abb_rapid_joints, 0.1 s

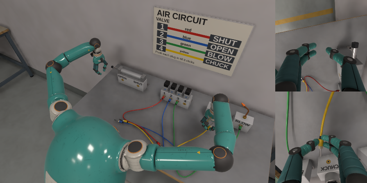R joints 104 99 -79 94 104 -88 -58, 481 -460 96, 0 0 -100, 22 98 0, 6, tips 0 -13 144, 12 8 145, -12 11 146. L joints 104 81 -63 86 -81 101 18, 540 360 143, 1 0 -100, 97 -23 0, 25, tips 0 21 146, 12 -20 147, -12 -20 147. Torso joints 413. Base. Camera -202 -439 1015, 58 38 -72, 52 -86 -4
T_ROB_R: MoveAbsJ [104.1,98.5,-79.5,93.6,103.9,-87.8,-58.4], vmax, fine, tool0;
T_ROB_R: g_MoveTo 5.8;
T_ROB_R: Set_thumb [0.0,-13.1,144.3];
T_ROB_R: Set_index [11.5,8.2,144.7];
T_ROB_R: Set_middle [-11.5,11.4,146.4];
T_ROB_L: MoveAbsJ [103.5,80.7,-63.2,86.1,-81.2,101.0,18.0], vmax, fine, tool0;
T_ROB_L: g_MoveTo 24.7;
T_ROB_L: Set_thumb [0.0,21.4,145.7];
T_ROB_L: Set_index [11.5,-20.4,146.8];
T_ROB_L: Set_middle [-11.5,-20.4,146.8];
Set_torso [412.6];
Set_base [0.0,0.0,0.0];

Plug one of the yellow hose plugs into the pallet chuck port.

T_ROB_R: MoveAbsJ [104.4,91.1,-82.4,84.2,103.0,-86.3,-74.6], vmax, fine, tool0;
T_ROB_R: g_MoveTo 0.0;
T_ROB_R: Set_thumb [0.0,5.0,135.0];
T_ROB_R: Set_index [11.5,-3.5,139.6];
T_ROB_R: Set_middle [-11.5,-3.5,139.8];
T_ROB_L: MoveAbsJ [103.6,80.8,-63.2,86.2,-81.2,101.0,18.0], vmax, fine, tool0;
T_ROB_L: g_MoveTo 24.9;
T_ROB_L: Set_thumb [0.0,21.9,145.9];
T_ROB_L: Set_index [11.5,-20.1,147.0];
T_ROB_L: Set_middle [-11.5,-20.1,147.0];
Set_base [-0.1,0.1,0.0];
